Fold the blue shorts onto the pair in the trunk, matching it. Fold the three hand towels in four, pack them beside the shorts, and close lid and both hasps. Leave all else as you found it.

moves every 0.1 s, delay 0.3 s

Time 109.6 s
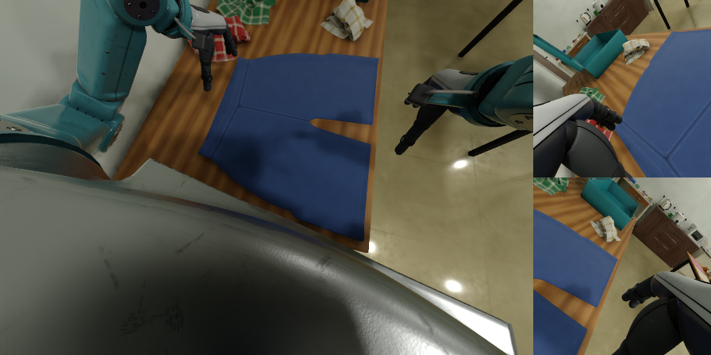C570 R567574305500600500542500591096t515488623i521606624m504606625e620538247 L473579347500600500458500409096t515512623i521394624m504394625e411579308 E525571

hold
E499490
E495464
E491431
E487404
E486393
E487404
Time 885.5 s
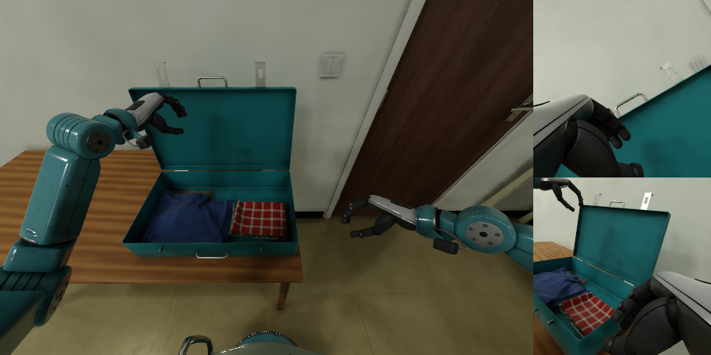C545 R553603312441581494466483593020t515529625i521564626m504564625e633556237 L440563369533575557497562421032t515477624i521430625m504430625e399587270 E500546

hold
L500492504t500499500m500501500
L502482508
L504473512501500500500t501494499i500503499m500502499
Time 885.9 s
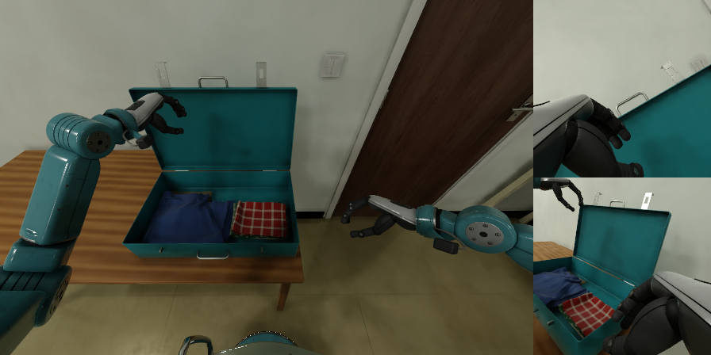C545 R553603312441581494466483593020t515529625i521564626m504564625e633556237 L440563369533575557497562421032t515477624i521430625m504430625e399587271 E500546

L505468517t501500500i500501500m500501500
L506467521501499499500t500497500i500502500m500501500
L507468523t500495499i500503500m500502500
L508472526t499500500i500501500m500501500
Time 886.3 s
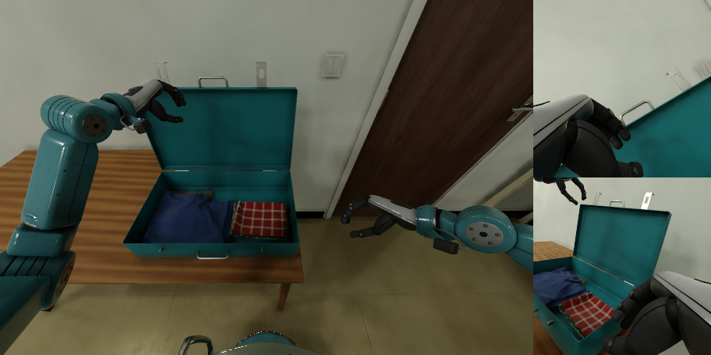C545 R553603312441581494466483593020t515529625i521564626m504564625e633556237 L441555373533574558497562422028t515474624i521431625m504431625e400584276 E500546

L509475530502499500500t500499500m500501500
L511483534502499499500t500497500i500502500m500502500
L511490536502499499500t500501500i500499500m500501500
L511498537502499499500i500500501m500499500
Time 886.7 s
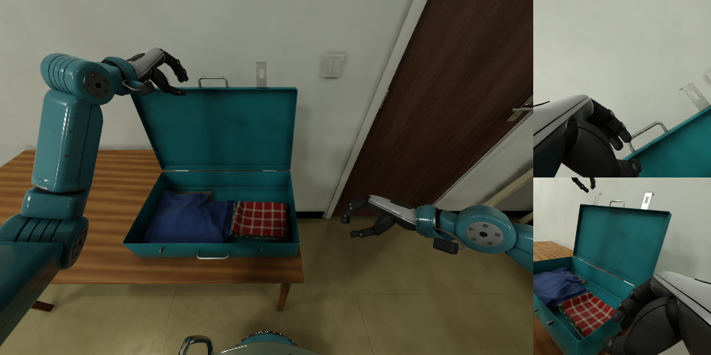C545 R553603312441581494466483593020t515529625i521564626m504564625e633556237 L444542384533574559498563422024t515472624i521433625m504432625e405574287 E500546

L511504537503499499500m500499500
L511508534
L510510529503500500500t500501501
L507509522
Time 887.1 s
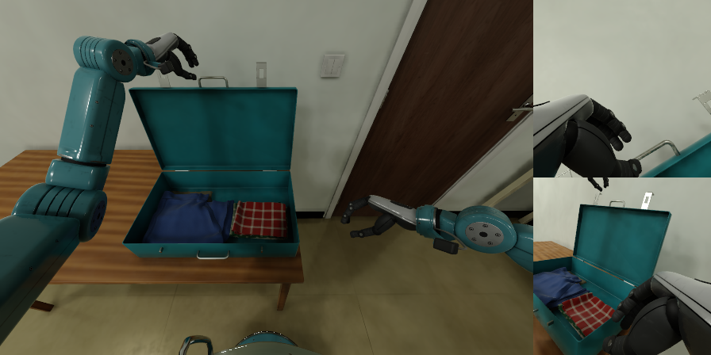C545 R553603312441581494466483593020t515529625i521564626m504564625e633556237 L448539399534572561500564424025t515472624i521432625m504433625e414566296 E500546

L504509516
L502504508501499499500
L501502503
L500501500
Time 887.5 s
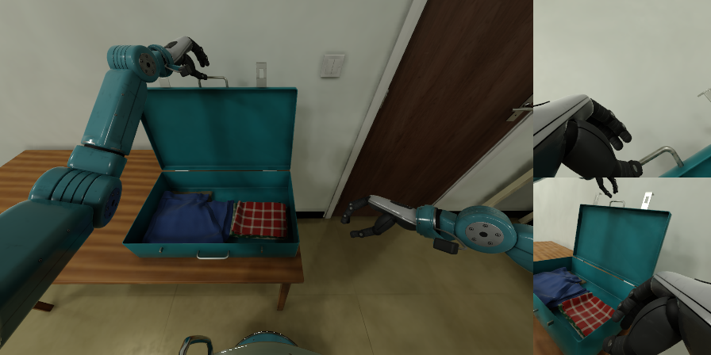C545 R553603312441581494466483593020t515529625i521564626m504564625e633556237 L452542410534570562500567425026t515474625i521432626m504433625e421561300 E500546

hold
hold
L501502502
L502503503
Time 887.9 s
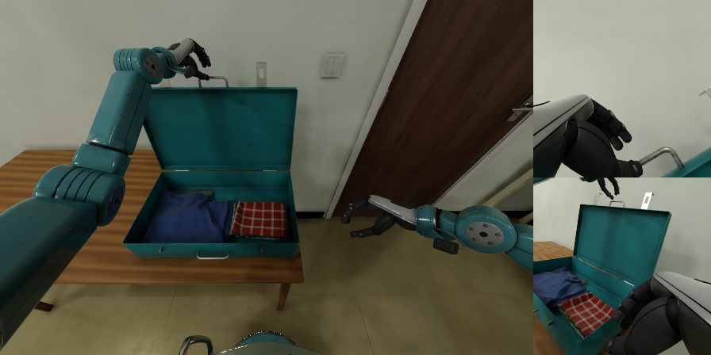C545 R553603312441581494466483593020t515529625i521564626m504564625e633556237 L453543411534570563501567426026t515474625i521432626m504433625e423560301 E500546

L502504503
L502504503
L502505503
L503504504
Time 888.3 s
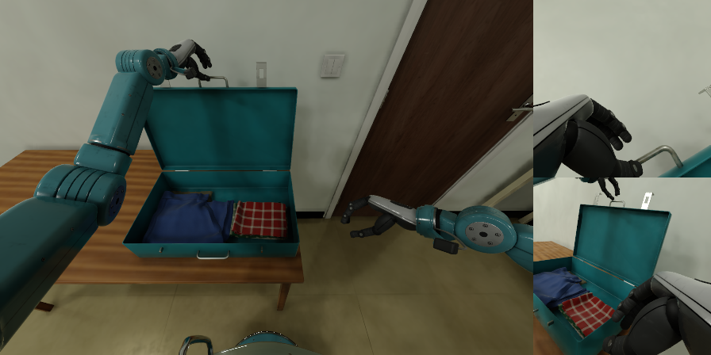C545 R553603312441581494466483593020t515529625i521564626m504564625e633556237 L453544412534570563501567426026t515474625i521432626m504433625e423560301 E500546

L502504504
L502504504500500501500
L502504503
L502504503
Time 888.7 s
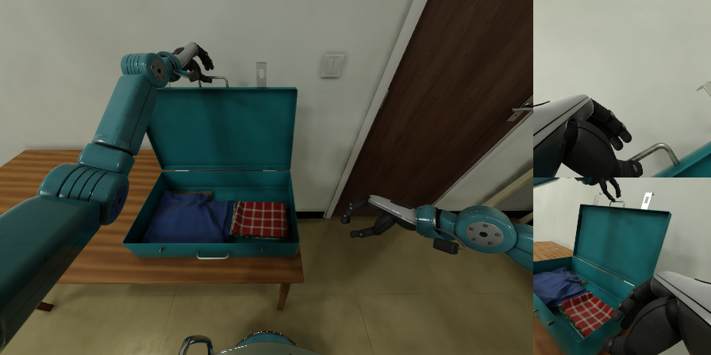C545 R553603312441581494466483593020t515529625i521564626m504564625e633556237 L454546414534570563501567426026t515474625i521432626m504433625e424560302 E500546

L502505503
L503504504
L503504504
L502504503
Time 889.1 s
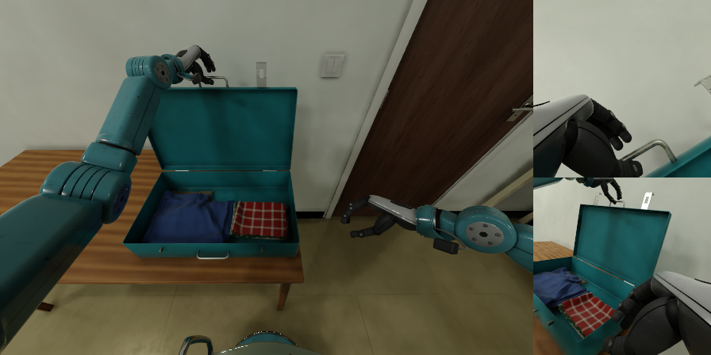C545 R553603312441581494466483593020t515529625i521564626m504564625e633556237 L455548415534570563500567426026t515474625i521432626m504433625e425559302 E500546

L501504503
L501504503
hold
hold
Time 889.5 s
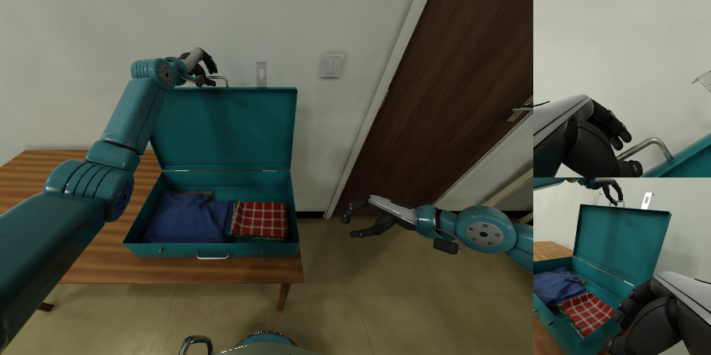C545 R553603312441581494466483593020t515529625i521564626m504564625e633556237 L456549416534570563500567426026t515474625i521432626m504433625e427559302 E500546

Lt500498499i500503499
Lt500494499i500507499m500505500
Lt500494500
Lt500496500m500505500
Lt500497500i500504500m500505500
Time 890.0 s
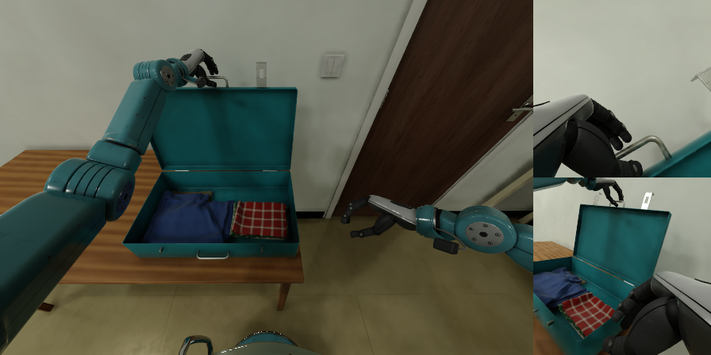C545 R553603312441581494466483593020t515529625i521564626m504564625e633556237 L456550417534570563500567426026t515473625i521433626m504433625e427558303 E500546

Lt500496500i500504500m500505500
Lm500505500
Lt500496500i500504500m500505500
Lt500496500i500504500m500505500
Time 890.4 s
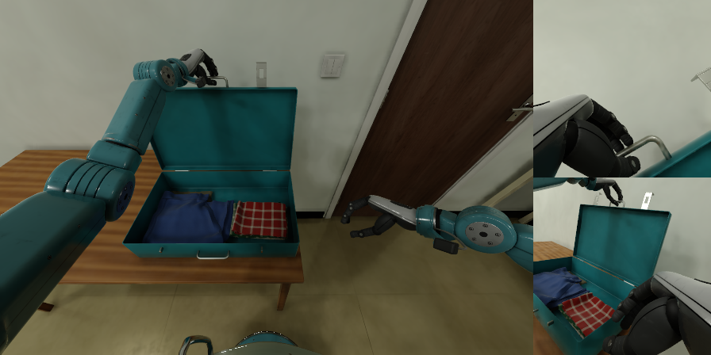C545 R553603312441581494466483593020t515529625i521564626m504564625e633556237 L456550417534570563500567426014t515468624i521440625m504438625e427558303 E500546

Lt500496500i500504500m500505500
Lt500501500i500504500m500505500
Lt500499499i500502500m500500499
Lt500494498i500502499m500500499
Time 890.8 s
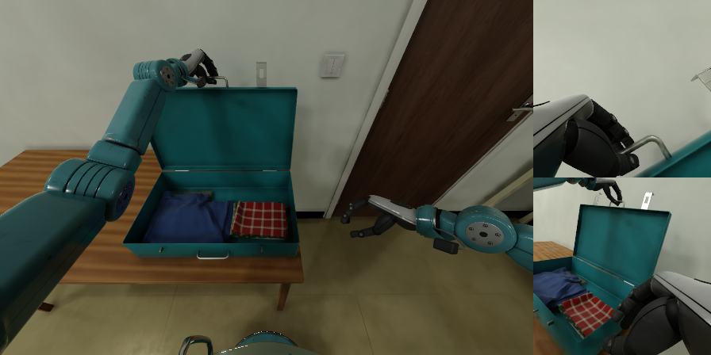C545 R553603312441581494466483593020t515529625i521564626m504564625e633556237 L456550417534570563500567426005t515464624i521444625m504444625e427558303 E500546

Lt501489497i499504498m500501499
Lt501492498i500502499m500501500
Li500502499
hold
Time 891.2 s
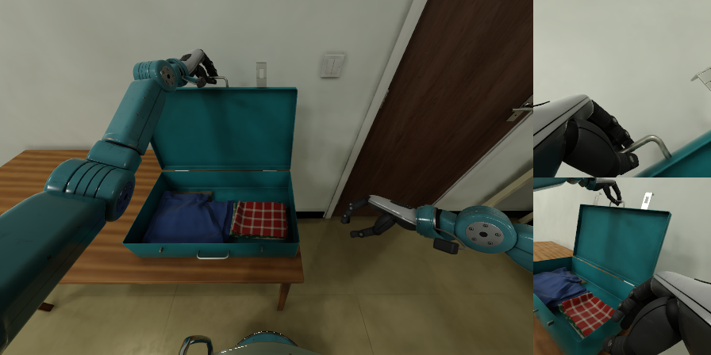C545 R553603312441581494466483593020t515529625i521564626m504564625e633556237 L456550417534570563500567426001t515463624i521448625m504447624e427558303 E500546

Li500503499
Lt500493498
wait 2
Lt501492497m500501499
hold
Lt501491497i499503498
hold
Lt501491497i499504498
hold
Lt501490497
hold
Lt501489497m500501500
L500498497t501489496i500505498
L500497492501501499500t501487496i500506498
L500495485502501499500t502487495i500507497m500501499
L500494478503501499500t502487495i500508497m500502499
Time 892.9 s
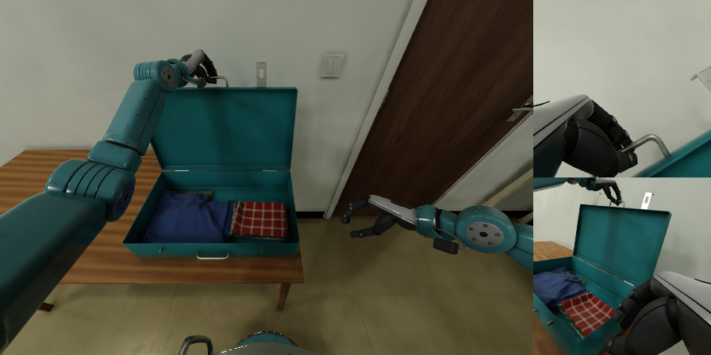C545 R553603312441581494466483593020t515529625i521564626m504564625e633556237 L456550417534570563500567426000t515461624i520448624m504450624e427559302 E500546

L500494475503501499500
L500494475503502499500i499508497
L500494475503502499500t502486495
L500495474503501499500
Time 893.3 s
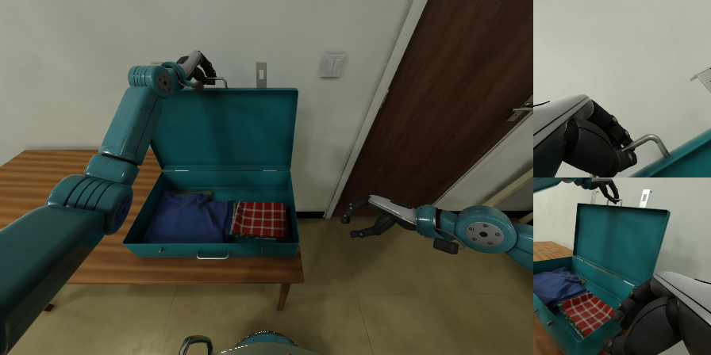C545 R553603312441581493466483593020t515529625i521564626m504564625e633556237 L456550410535568565500569428000t515460624i521448624m504451623e424565300 E500546

L500496474503501499500
L499497474503502499500
L499497475503502499500
L500498475503501499500
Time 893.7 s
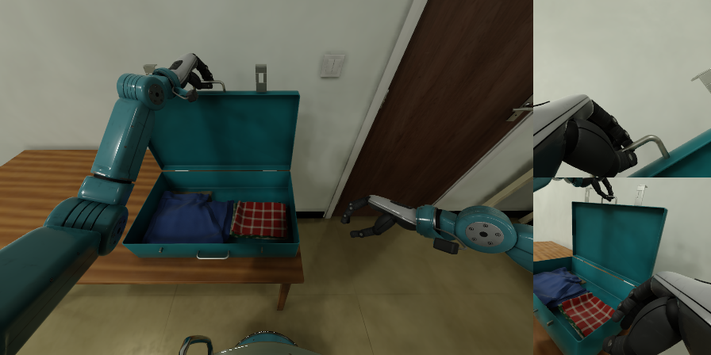C545 R553603312441581493466483593020t515529625i521564626m504564625e633556236 L456549400537564567500572431000t515461624i520448624m504451623e420574294 E500546

L500499475503501499500
L499500474503502499500
L499500474503502499500
L500501475502501499500t502484494
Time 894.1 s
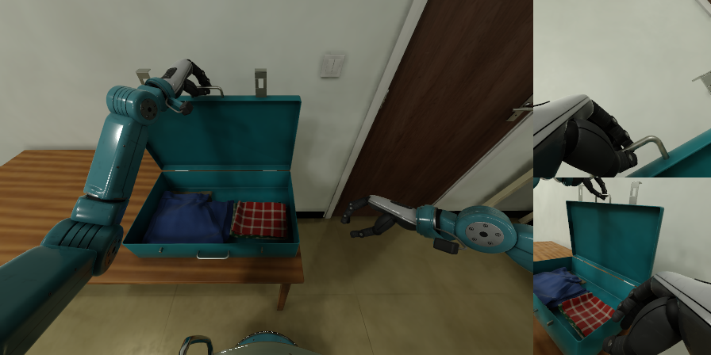C545 R553603312441581493466483593020t515529625i521564626m504564625e633556236 L456549391539561569500575434000t514462624i520449624m504452623e417581288 E500546

L500502475502501499500
L499503475503502499500i500506497
L499504475503502499500
L499504475503501499500
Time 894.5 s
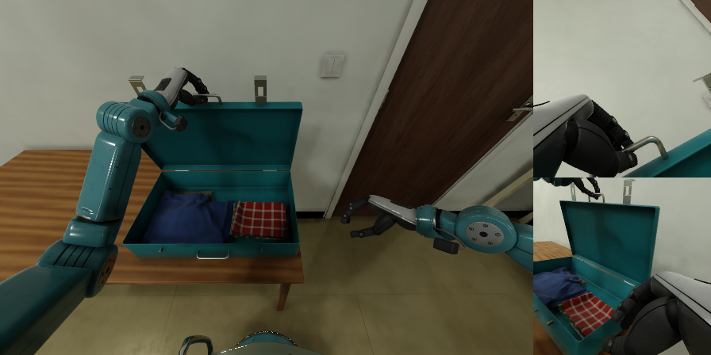C545 R553603312441581493466483593020t515529625i521564626m504564625e633556236 L456551381541558571500578437000t514462624i520449624m504452623e414587281 E500546

L499505475503501499500
L499505476503502500500
L500506476503502500500
L500507476502501499500t503484494
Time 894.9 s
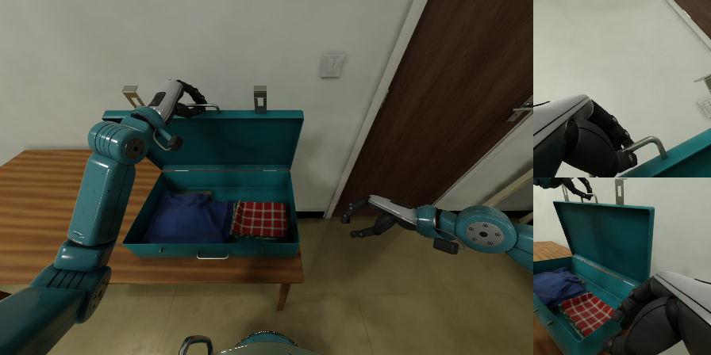C545 R553603312441581493466483593020t515529625i521564626m504564625e633556236 L456553371543554573501580441000t514462624i521449624m504452623e412593273 E500546

L499507477502501499500
L499507480502501499500
L500505484502501500500
L500503487501501500500
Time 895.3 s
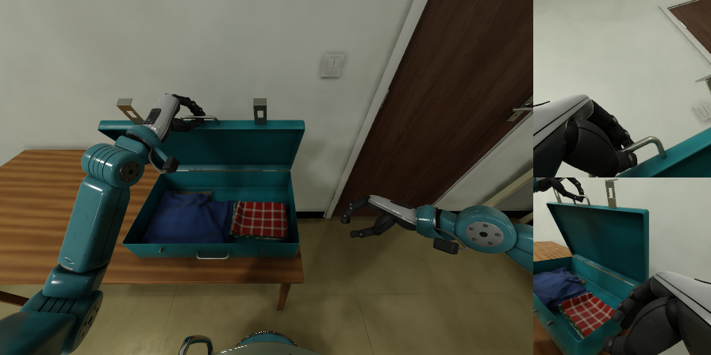C545 R553603312441581493466483593020t515529625i521564626m504564625e633556236 L456557362545550574500583444000t514462624i521449624m504452623e410598264 E500546

L499501491501501500500i499506498
hold
L500498497
hold
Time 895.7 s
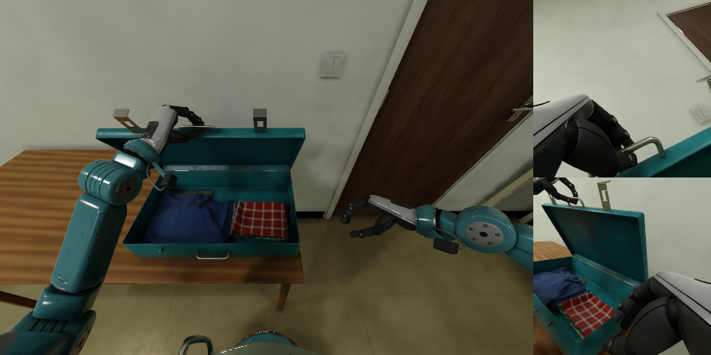C545 R553603312441581493466483593020t515529625i521564626m504564625e633556236 L456560357546548575500584446000t514462624i521449624m504452623e409601256 E500546

hold
L499500495
L500503491501501500500
L500507486
L500510482502501499500
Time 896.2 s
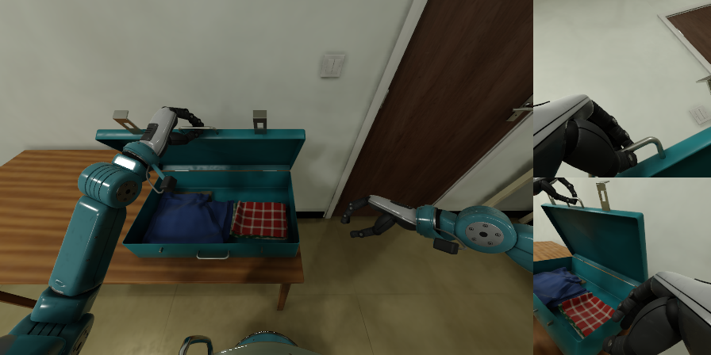C545 R553603312441581493466483593020t515529625i521564626m504564625e633556236 L456560356546548575500584446000t514462624i520449624m504452623e409602255 E500546

L500512481502501499500
L500514480502501499500
L500514480503501500500
L500515481503502500500
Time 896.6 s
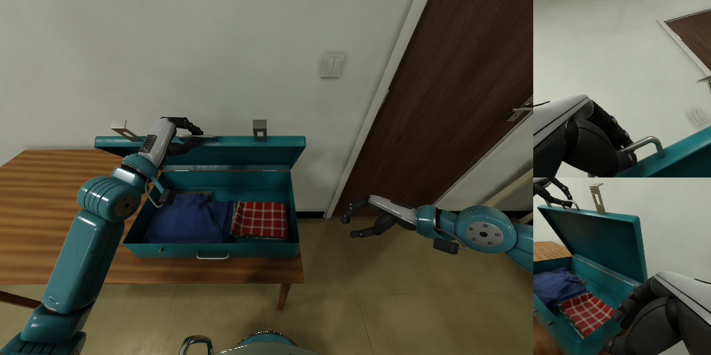C545 R553603312441581494466483593020t515529625i521564626m504564625e633556237 L457564351547545576500586449000t514461624i520449624m504452623e408603249 E500546

L500515482502502500500i500507497
L500516482502501499500
L500516482503501499500
L500516482503502500500
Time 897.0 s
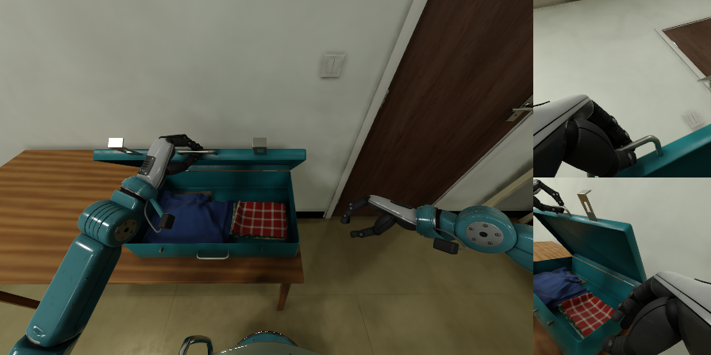C545 R553603312441581494466483593020t515529625i521564626m504564625e633556237 L457570343549542577500588452000t515460623i520449624m504451623e406604238 E500546

L500517483503502500500
L500517483502501499500
L500517484502501499500
L500518485503502500500
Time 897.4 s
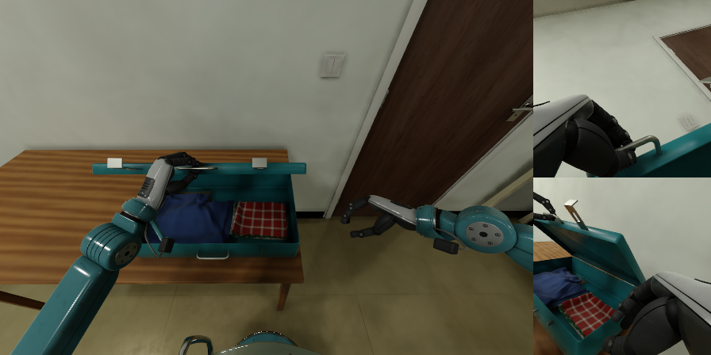C545 R553603312441581494466483593020t515529625i521564626m504564625e633556237 L457577336550538578500590456000t515459623i521449624m504451623e404604227 E500546

L500518485503502500500
L500518485503501500500t502487495
L500518486503501500500
L500519487502502499500
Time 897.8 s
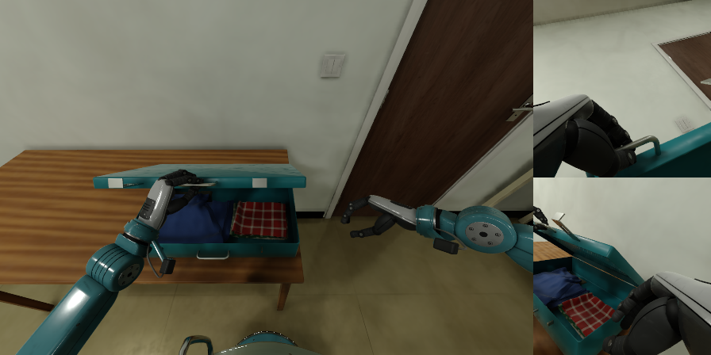C545 R553603312441581494466483593020t515529625i521564626m504564625e633556237 L457584329552534578500592460000t515459623i521449624m504451623e401601219 E500546

L499520487502502499500
L500520487503501500500
L500520488503501500500
L500520489503502500500
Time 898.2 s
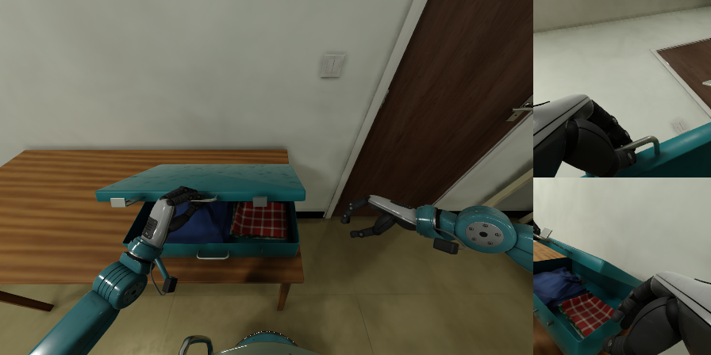C545 R553603312441581494466483593020t515529625i521564626m504564625e633556237 L457593324554530578500593464000t515459623i521449624m504451623e400599214 E500546

L499519490503502500500
L500517491
L500513493501501500500
L500510495501501500500
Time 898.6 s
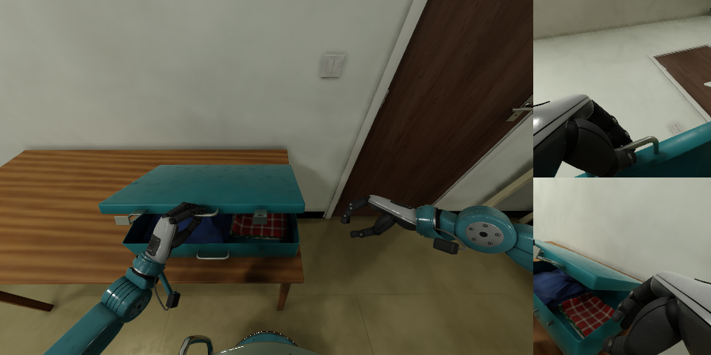C545 R553603312441581494466483593020t515529625i521564626m504564625e633556237 L457601319556527579500595468000t515459623i521449624m504451623e399598212 E500546

L499506496
hold
L500499499500500500500
hold
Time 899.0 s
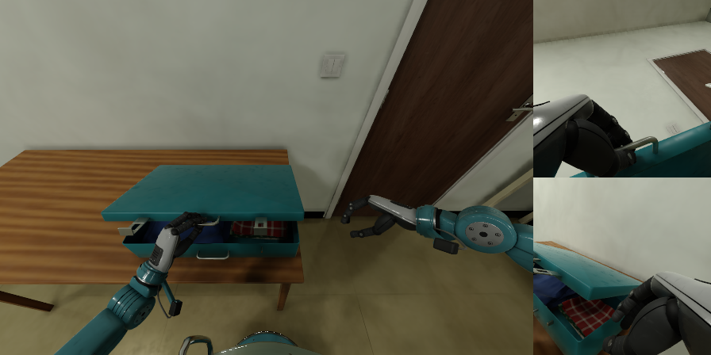C545 R553603312441581494466483593020t515529625i521564626m504564625e633556237 L457607317557525579500595470000t515459623i521449624m504451623e399598212 E500546

hold
L500501498501500500500
L500505497
L500511495502501500500
L500516494502501500500
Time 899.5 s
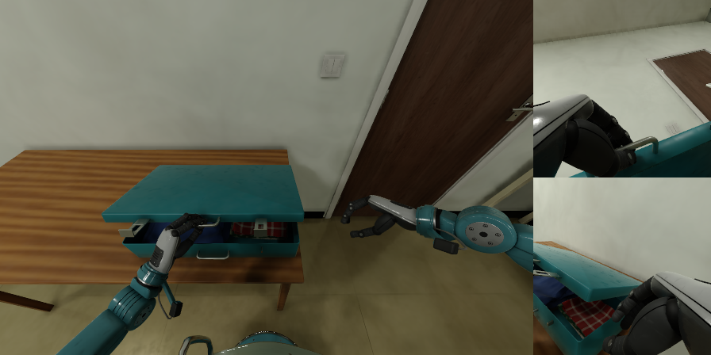C545 R553603312441581494466483593020t515529625i521564626m504564625e633556237 L457607316557525579500596470000t515459623i521449624m504451623e399598212 E500546

L500518494503501499500
L500519494503501499500
L500519495502501500500
L500519496502501500500
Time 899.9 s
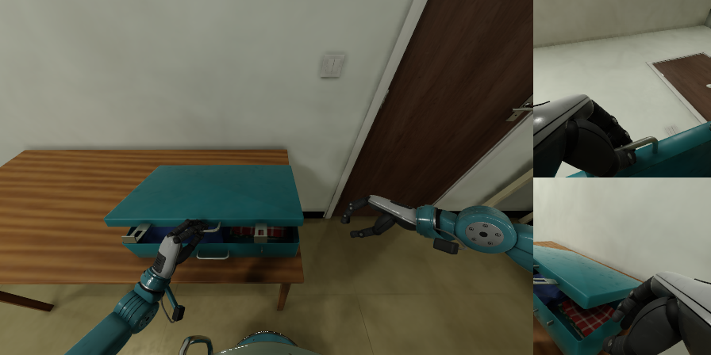C545 R553603312441581494466483593020t515529625i521564626m504564625e633556237 L457613315557522579500596473000t515459623i521449624m504451623e400599213 E500546

L500519496502501500500t503486495
L500519496502501500500
L500518497502501500500
L500516497502501500500
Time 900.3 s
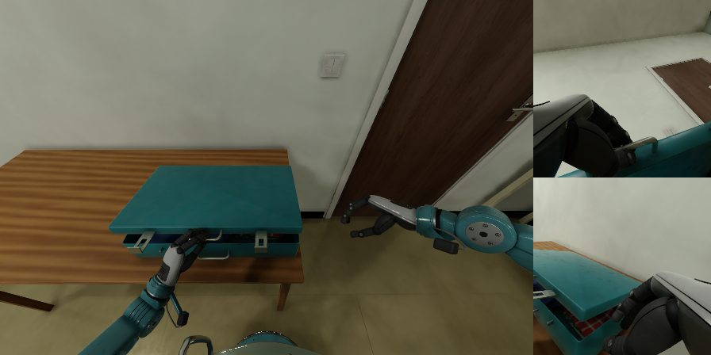C545 R553603312441581494466483593020t515529625i521564626m504564625e633556237 L457621313559518579501597477000t515459623i521449624m504451623e403601215 E500546

L500513498
L500510498501501501500
L500505499
hold
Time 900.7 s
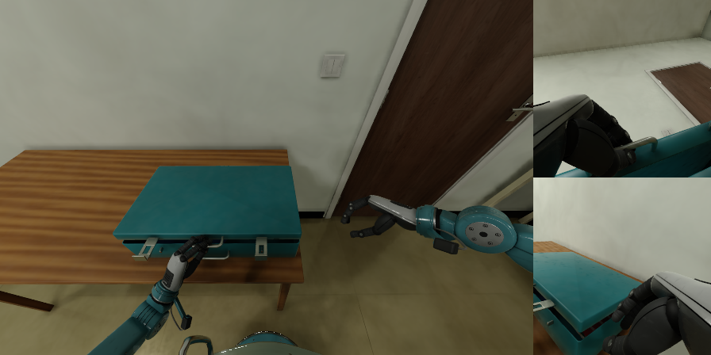C545 R553603312441581494466483593020t515529625i521564626m504564625e633556237 L457628312560515579501598481000t515459623i521449624m504451623e406603218 E500546

L500500499
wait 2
L500500499
L500501499
L500502499
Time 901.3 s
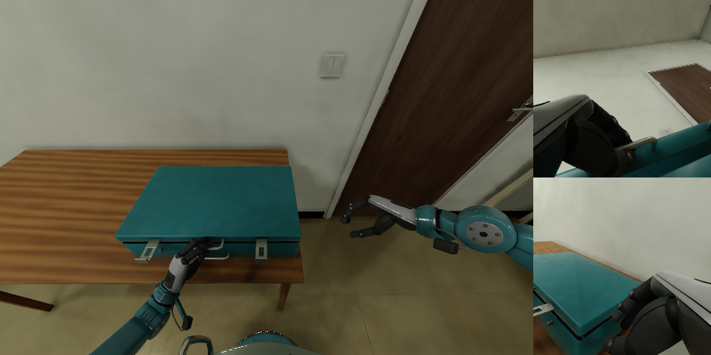C545 R553603312441581494466483593020t515529625i521564626m504564625e633556237 L457631311560515578500598481000t515459623i521449624m504451623e407604220 E500546

L500502499
L500503499
L500503499500501500500
L500502499
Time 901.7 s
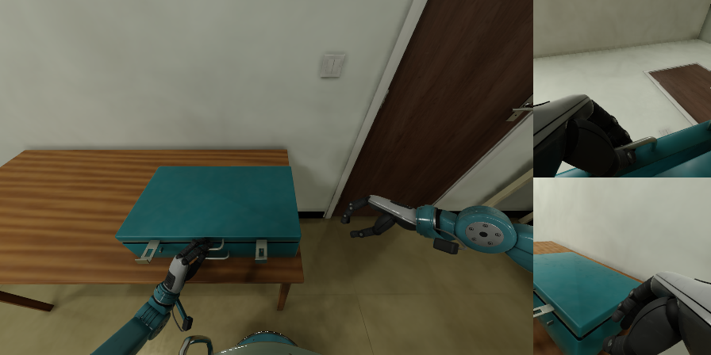C545 R553603312441581494466483593020t515529625i521564626m504564625e633556237 L457632311560515578500598481000t515459623i521449624m504451623e407604220 E500546

L499502499
L500503499501500500500
L500502499
L500502499
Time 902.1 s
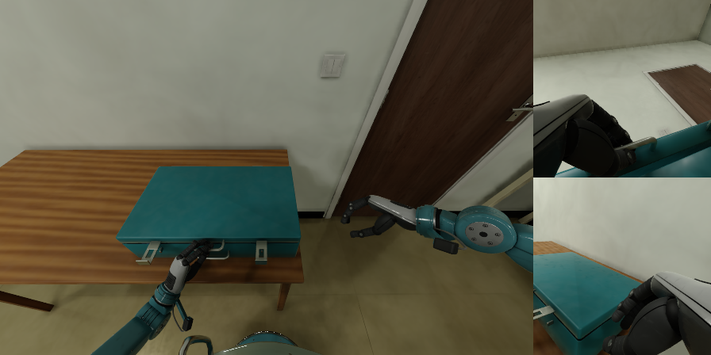C545 R553603312441581494466483593020t515529625i521564626m504564625e633556237 L457633311561515578500598482000t515459623i521449624m504451623e408605221 E500546

L499503499
L499503499
L500502499
L500502499
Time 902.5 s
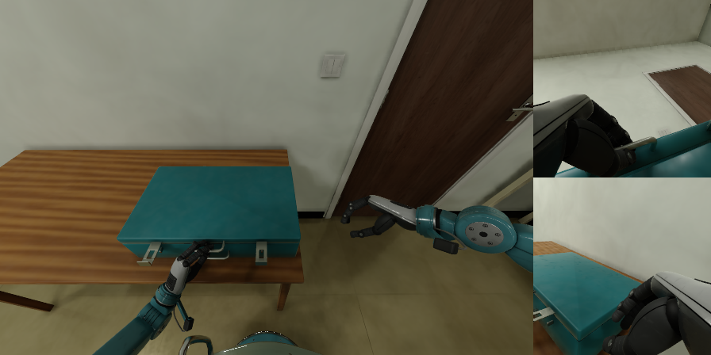C545 R553603312441581494466483593020t515529625i521564626m504564625e633556237 L457634311561514578500598482000t515459623i521449624m504451623e409605222 E500546

L499503499500501500500t502487495
L499504499
L500499500t502489496i499508497
hold
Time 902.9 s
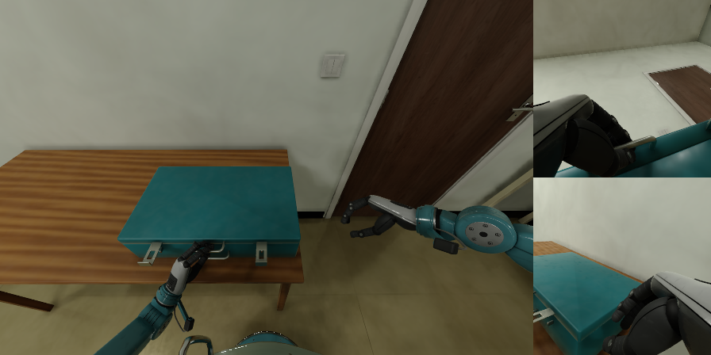C545 R553603312441581494466483593020t515529625i521564626m504564625e633556237 L457635311561514578500599483000t515457623i521448624m504451623e409606223 E500546

hold
Li500509497
hold
hold
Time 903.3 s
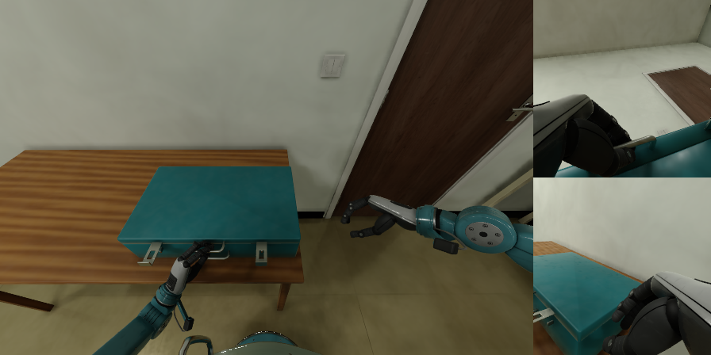C545 R553603312441581494466483593020t515529625i521564626m504564625e633556237 L457635311562514578500598483000t515457623i521448625m504450623e409606223 E500546

L500500499t502490497i499507497
Lt500496499i499503499m500501500
Lt500500499i500499500m500499500
Lt500501500i500499500
Lt500502500i500498500m500497500
Lt500502500i500498500m500497500
Lt500505500i500495500m500494501
Lt500511500i500489500m500488501
Lt500512501i500488500m500487501
Lm500490501
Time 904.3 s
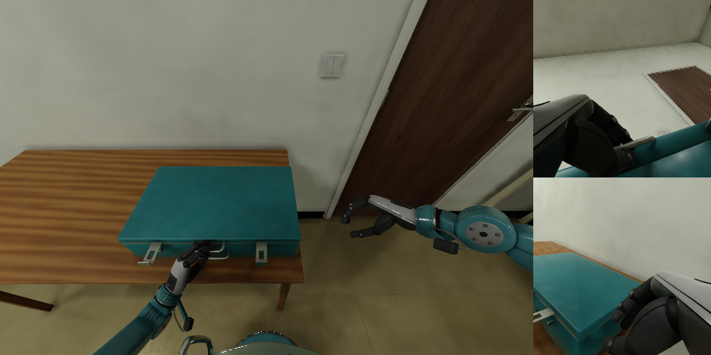C545 R553603312441581494466483593020t515529625i521564626m504564625e633556237 L457635311562514577500598483000t515460623i521446625m504448623e409606223 E500546

Lt501505501m500494501
Lt501503500m500496501
Lm500496501
Lt500501500
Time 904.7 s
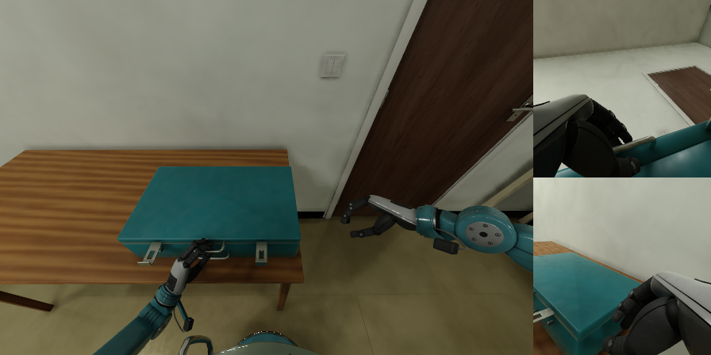C545 R553603312441581494466483593020t515529625i521564626m504564625e633556237 L457635311562514577500598483021t514471624i521434625m504436624e409606223 E500546

hold
Lm500496501
Lm500496502
hold
L500500501
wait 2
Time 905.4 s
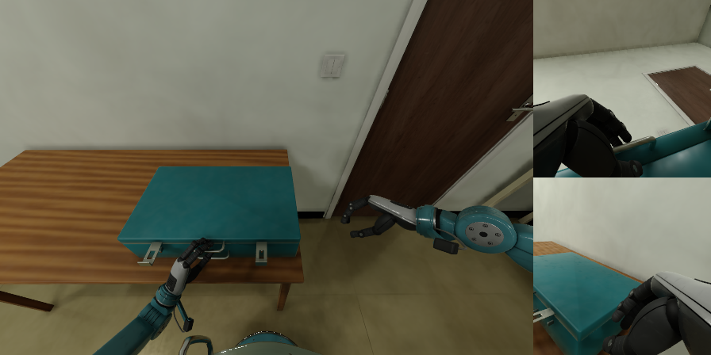C545 R553603312441581494466483593020t515529625i521564626m504564625e633556237 L457635311562514578500598483026t515474624i521433625m504433625e409606223 E500546

Lm499496502
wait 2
L497500497
R499501501 L492499491
R498501502 L488498484m500498500
R497502503 L486497480500499500500m501502499
R496503503501502497500 L486494485496497500500
R495503505503505495500 L488490492491496501500m500503499
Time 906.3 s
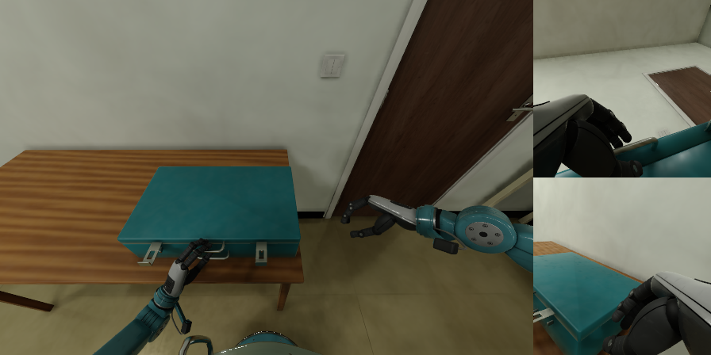C545 R553603312441581494466483593020t515529625i521564626m504564625e633556237 L455635309562514578500598483027t515474624i521433625m504430627e408605222 E500546

R493503505505507494500 L490486498488494502500
R492504506506507493500 L492483500486493503500
R492505507506508492500 L494480501485492503500
R492506508506508492500 L495479501485492503500
